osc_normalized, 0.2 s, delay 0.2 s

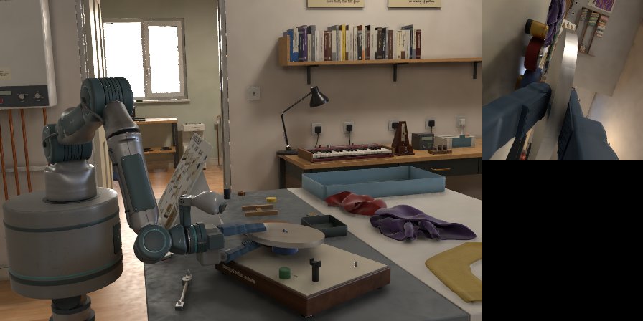R 528 -508 110, 98 18 0, 0 2 100, 14. Base. Camera 310 -1601 460, 16 97 -16, 99 -17 -3

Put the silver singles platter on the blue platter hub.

[0.000, 0.000, -0.016, 0.000, 0.000, 0.000, 1.00, 0.000, 0.000, 0.000]
